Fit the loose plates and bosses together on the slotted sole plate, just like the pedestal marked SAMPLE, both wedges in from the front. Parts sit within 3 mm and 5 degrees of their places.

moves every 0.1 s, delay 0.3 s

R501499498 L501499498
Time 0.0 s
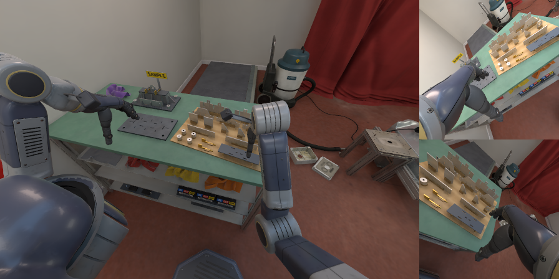C547 R535601345500600500533500594096t515488623i521606624m504606625r487607622l472604602e541612276 L429577339500600500466500406096t515512623i521394624m504394625r487393622l472396602e389590286 E520547

hold
Ri501500500r500489501l500498501
R500500499i502500500m501500500r500458494l502476507
Rm502500500r502437467l506446496
Rm502500500r503449447l507439468
Ri501500500r502476456l505461455
Rl501489465
Rr500500496l500501484
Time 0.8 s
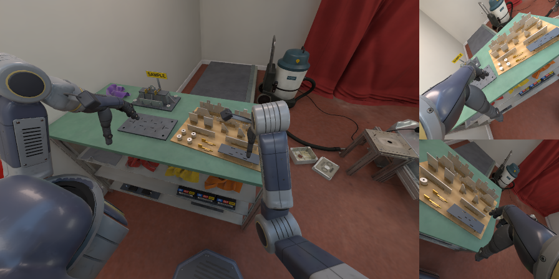C547 R534601345500600500533500594096t515488623i523605624m505606625r488551603l476563606e541612276 L429577339500600500466500406096t515512623i521394624m504394625r487393622l472396602e389590286 E520547

Rt500501500i500499500m500499500r500501495
Rt500509501i500488501m500491500r500501496l501500496 L505512497e499507489
Rt500511501i500485501m500488500 L512531494e498515471
Rt500515501i500487500m500488500 L516543491e499518460
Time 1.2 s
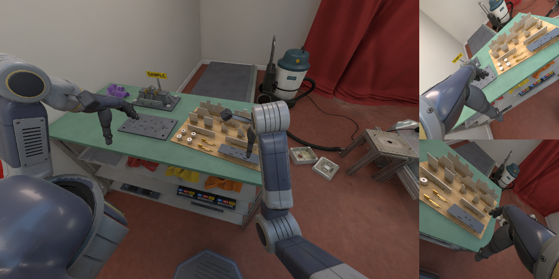C547 R534601345500600500533500594096t515488623i524605624m506606625r490539570l478539562e541612276 L429577339500600500466500406096t515512623i521394624m504394625r487393622l472396602e389590286 E520547

Rt500512500i500489500m500488500 L518546490e506523463
Rt500513500i500488500m500488500 L518546490e518532470
Rt500514500i500487500m500488500 L518545490e527538473
Rt500513500i500488500m500488500 L518545491e533538471
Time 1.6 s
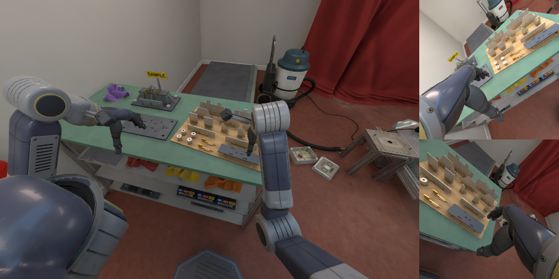C547 R534601345500600500533500594078t515499624i524591625m506595625r490540566l479539559e541612276 L433590337500600500466500406096t515512623i521394624m504394625r487393622l472396602e388595275 E520547

Rt500511500i500495500m500488500 L517545490e538536468
Rt500503500i500495500m500495500 L516543489e542531465
Rt500502500m500495500 L514541489e543523464
Rt500499500i500499500m500499500 L513539490e534513463
